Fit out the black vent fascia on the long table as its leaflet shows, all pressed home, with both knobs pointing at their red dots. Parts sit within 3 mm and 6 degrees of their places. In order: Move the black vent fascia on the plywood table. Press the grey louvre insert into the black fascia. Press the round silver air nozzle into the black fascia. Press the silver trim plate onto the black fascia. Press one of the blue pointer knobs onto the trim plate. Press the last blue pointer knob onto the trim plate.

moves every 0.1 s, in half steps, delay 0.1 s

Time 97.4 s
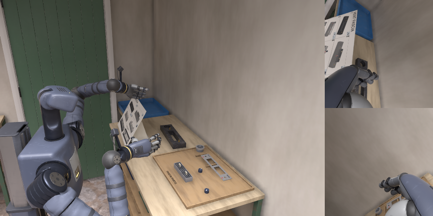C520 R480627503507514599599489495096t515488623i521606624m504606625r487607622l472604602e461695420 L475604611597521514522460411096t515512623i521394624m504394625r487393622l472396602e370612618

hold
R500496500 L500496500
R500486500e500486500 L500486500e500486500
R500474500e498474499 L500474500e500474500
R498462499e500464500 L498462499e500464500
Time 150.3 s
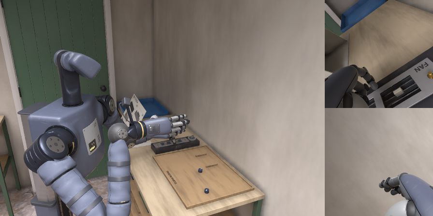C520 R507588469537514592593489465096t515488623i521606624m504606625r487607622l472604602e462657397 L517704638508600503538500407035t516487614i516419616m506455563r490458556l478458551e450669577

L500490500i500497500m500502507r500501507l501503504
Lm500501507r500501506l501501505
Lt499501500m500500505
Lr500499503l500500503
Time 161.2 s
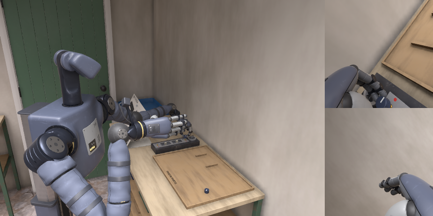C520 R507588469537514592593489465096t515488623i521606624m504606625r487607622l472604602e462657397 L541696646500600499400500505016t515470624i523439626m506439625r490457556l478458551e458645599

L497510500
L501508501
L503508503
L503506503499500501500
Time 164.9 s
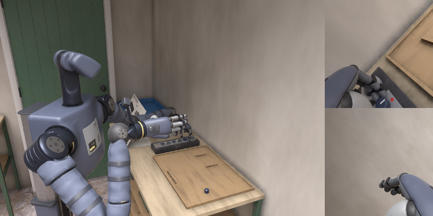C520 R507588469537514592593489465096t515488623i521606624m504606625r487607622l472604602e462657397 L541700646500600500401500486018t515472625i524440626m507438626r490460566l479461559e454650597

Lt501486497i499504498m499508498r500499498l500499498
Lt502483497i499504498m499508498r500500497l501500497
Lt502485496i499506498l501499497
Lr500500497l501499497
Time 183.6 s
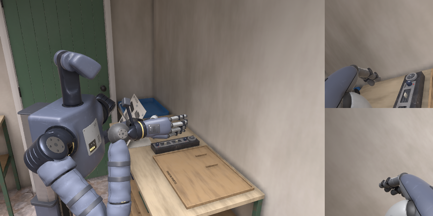C520 R507588469537514592593489465096t515488623i521606624m504606625r487607622l472604602e462657397 L493666605538583539453555431090t515506624i524401626m506401625r490460566l479461559e387670561

L500502500500500500500
hold
hold
hold
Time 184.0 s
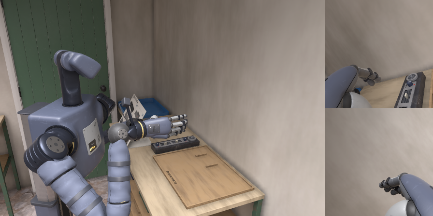C520 R507588469537514592593489465096t515488623i521606624m504606625r487607622l472604602e462657397 L493666605538583540453555431090t515506624i524401626m506401625r490460566l479461559e387670561

hold
hold
hold
hold
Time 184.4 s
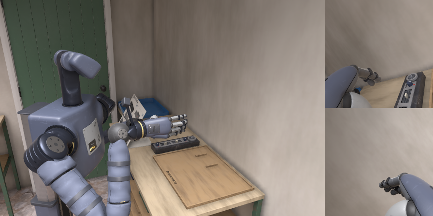C520 R507588469537514592593489465096t515488623i521606624m504606625r487607622l472604602e462657397 L493666605538583540453555431090t515506624i524401626m506401625r490460566l479461559e387670561

hold
hold
hold
hold
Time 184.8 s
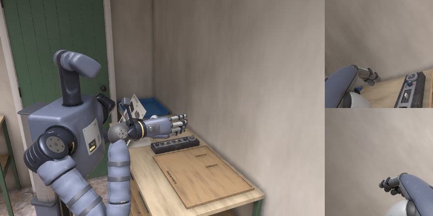C520 R507588469537514592593489465096t515488623i521606624m504606625r487607622l472604602e462657397 L493666605538583540453555431090t515506624i524401626m506401625r490460566l479461559e387670561

done
